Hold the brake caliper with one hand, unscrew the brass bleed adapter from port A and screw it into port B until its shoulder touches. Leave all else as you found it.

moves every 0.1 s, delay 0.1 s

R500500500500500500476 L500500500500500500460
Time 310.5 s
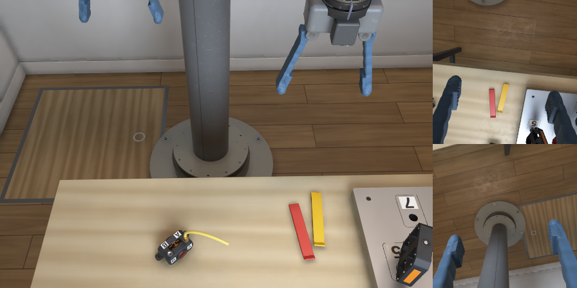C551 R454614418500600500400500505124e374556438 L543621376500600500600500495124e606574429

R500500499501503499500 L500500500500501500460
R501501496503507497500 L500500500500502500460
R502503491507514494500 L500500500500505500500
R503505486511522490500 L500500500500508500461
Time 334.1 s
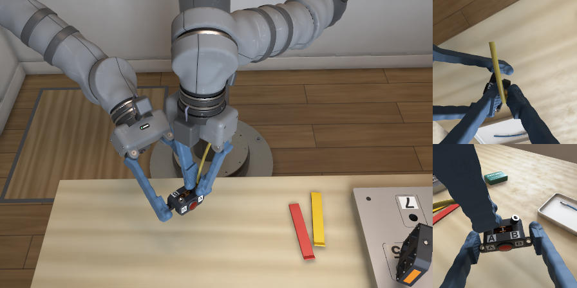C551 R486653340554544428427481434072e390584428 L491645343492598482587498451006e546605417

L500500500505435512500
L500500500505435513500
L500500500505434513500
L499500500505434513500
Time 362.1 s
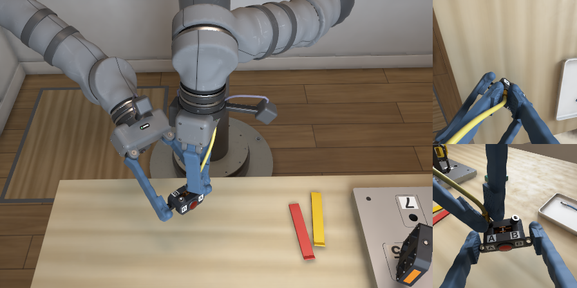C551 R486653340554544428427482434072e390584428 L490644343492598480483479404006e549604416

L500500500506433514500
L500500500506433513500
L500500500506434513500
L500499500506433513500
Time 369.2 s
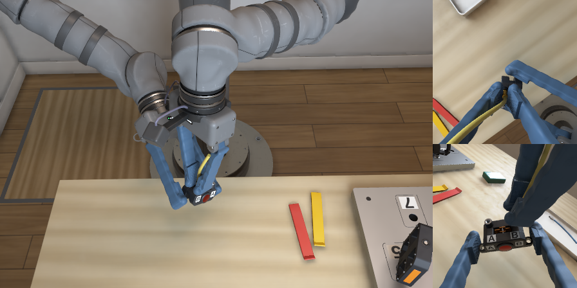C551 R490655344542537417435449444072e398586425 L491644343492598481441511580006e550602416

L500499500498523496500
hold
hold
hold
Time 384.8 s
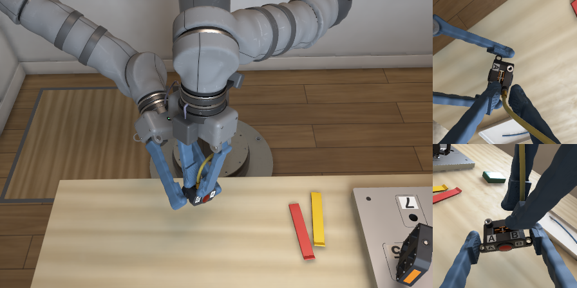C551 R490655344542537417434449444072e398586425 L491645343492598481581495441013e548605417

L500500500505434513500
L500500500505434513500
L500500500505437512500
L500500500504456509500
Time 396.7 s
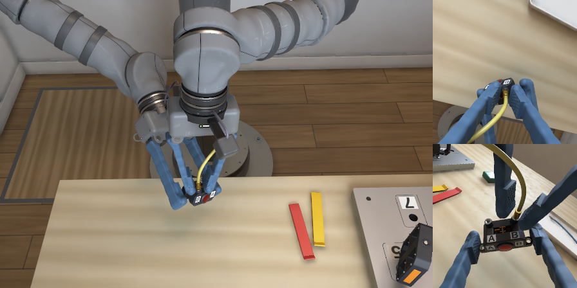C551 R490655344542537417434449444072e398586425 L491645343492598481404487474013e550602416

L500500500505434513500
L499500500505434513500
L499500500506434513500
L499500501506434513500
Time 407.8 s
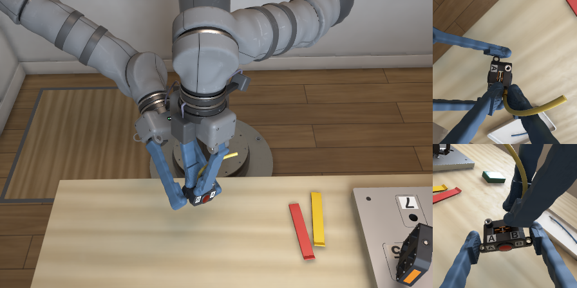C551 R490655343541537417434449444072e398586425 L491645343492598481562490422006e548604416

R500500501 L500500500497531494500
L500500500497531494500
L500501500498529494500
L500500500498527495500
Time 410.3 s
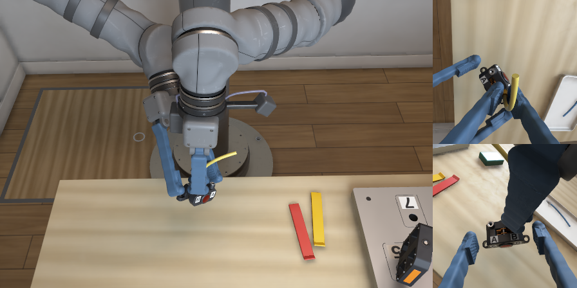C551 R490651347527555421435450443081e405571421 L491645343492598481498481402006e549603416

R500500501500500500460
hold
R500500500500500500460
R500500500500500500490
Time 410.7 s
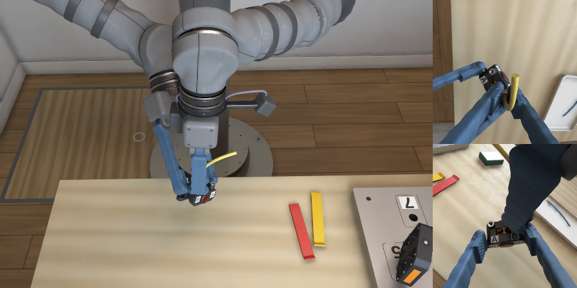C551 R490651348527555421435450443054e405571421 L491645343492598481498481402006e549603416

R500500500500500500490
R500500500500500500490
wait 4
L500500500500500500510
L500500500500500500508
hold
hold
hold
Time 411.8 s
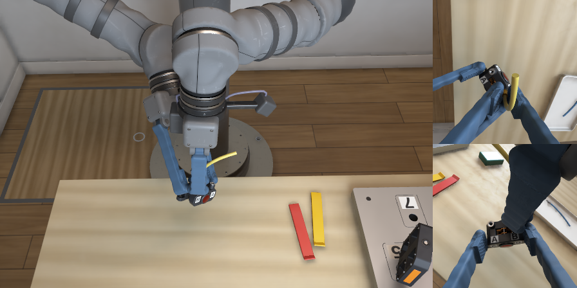C551 R490651347527555421435450443053e405571421 L491645343492598481498481402011e549603416

hold
L501496501
L501490502
L504479504500500500516
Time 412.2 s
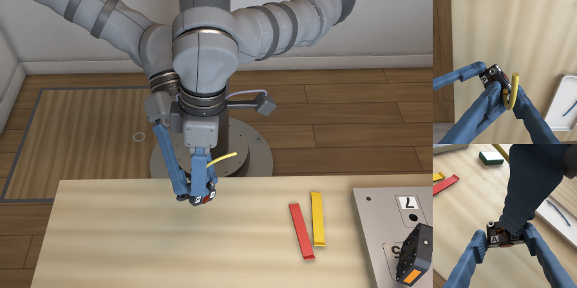C551 R490651347527555421435450443053e405571421 L491644343492598481498481402014e549603416

L508467507
R498500498501500499500 L515459509500500500540
R496500495503500498500 L522457511500500500540
R492501488507500495500 L529461511500500500540e527486498
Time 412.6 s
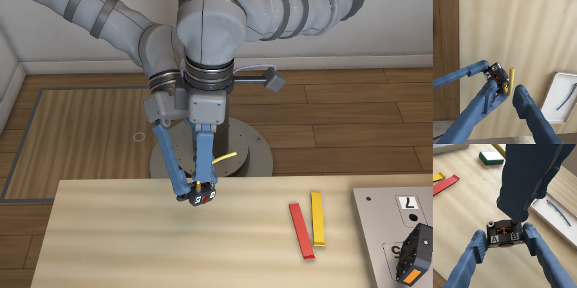C551 R489651347527555421434451443053e405571421 L494633346492598481498481402038e552600415

R488503480511500492500 L535466510501500500540
R484506473514500490500 L537474509501500500540
R481510469515500489500e502485500 L535481507501500500540
R481515470516500488500 L529488506501500500540
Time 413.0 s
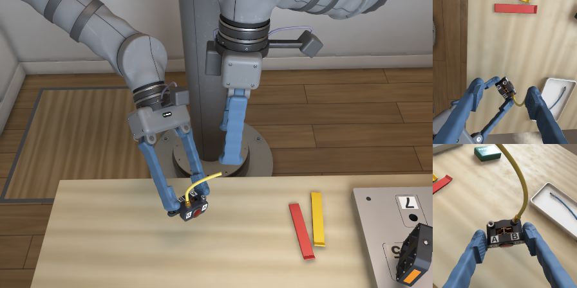C551 R485653340533562429430465437053e403568422 L506622349492598480498480402075e563595414

R482521473515500489500 L521493504501500500535
R487523478514500489500 L513496502
R491525485512500491500
R495521489509500492500
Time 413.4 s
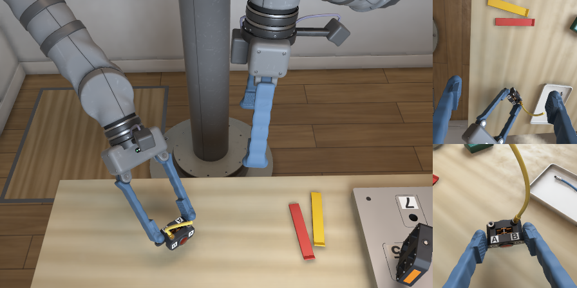C551 R479661331542569441427486433053e409564420 L513619351492598481498481402124e571593415

R498518494507500494500
R499515498506501496500
R499513501505501497500
R499509501
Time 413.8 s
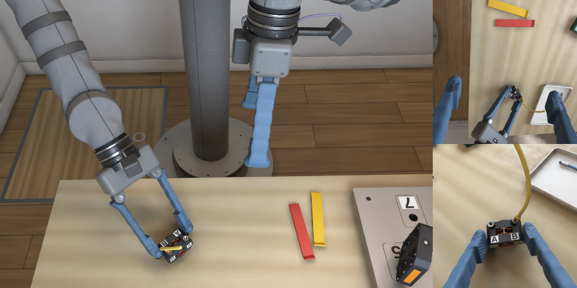C551 R478667329547570446426497432053e418565419 L513619351492598481498481402124e571593415

hold
hold
hold
hold
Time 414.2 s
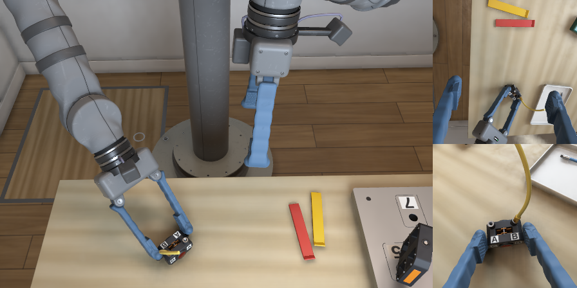C551 R478668329547571448426500433053e418567419 L513619351492598481498481402124e571593415

hold
R500501500500500500525
hold
hold
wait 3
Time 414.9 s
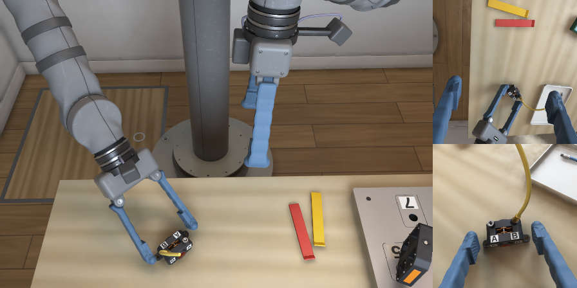C551 R478669329547571448426500433079e418567419 L513619351492598481498481402124e571593415

R500499500500500500540
R498494502500500500540e493496501
R495488506500500500530
R490477511
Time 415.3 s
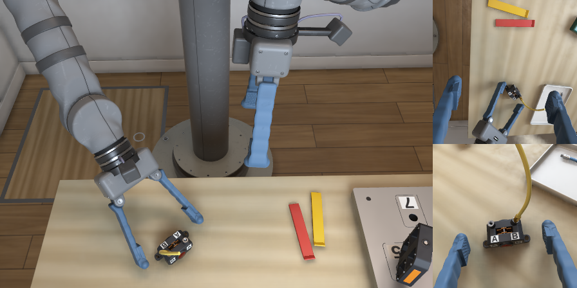C551 R478668330547571448426500433118e417567419 L513619351492598481498481402124e571593415

R486469515
R484463517
R484463518
R487470515
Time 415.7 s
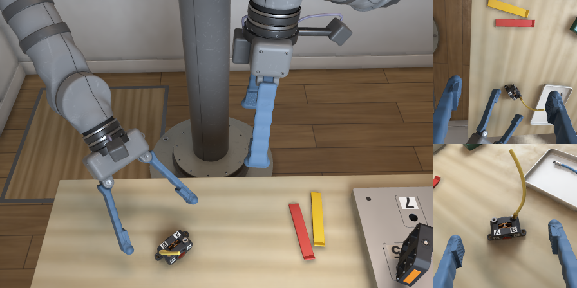C551 R474659334547571447426499433124e409557421 L513619351492598481498481402124e571593415

R490479511
R494489506
hold
hold
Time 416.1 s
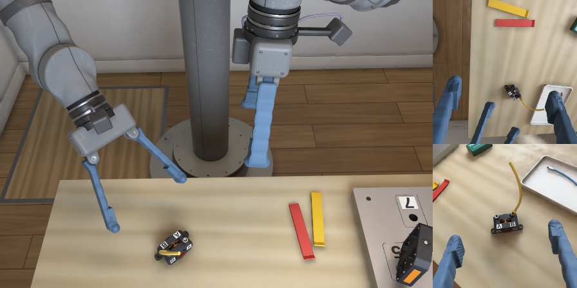C551 R470650338547571448426500433124e404548424 L513619351492598481498481402124e571593415

hold
hold
hold
hold
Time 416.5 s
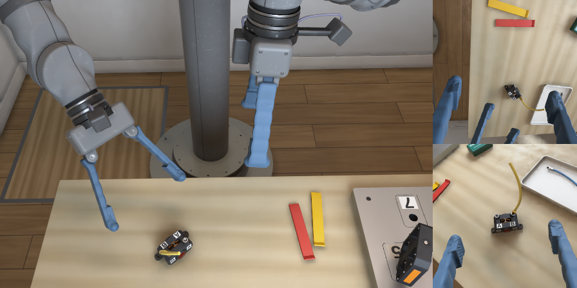C551 R470650338547571448426500433124e404548424 L513619351492598481498481402124e571593415

hold
hold
hold
hold
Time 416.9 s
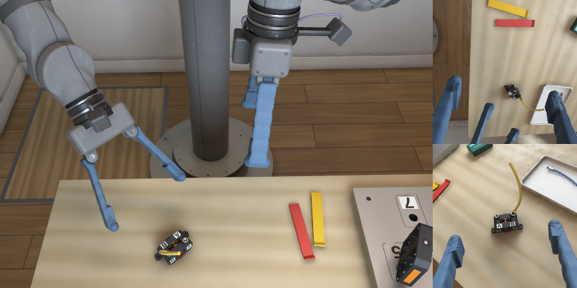C551 R470650338547571448426500433124e404548424 L513619351492598481498481402124e571593415

done
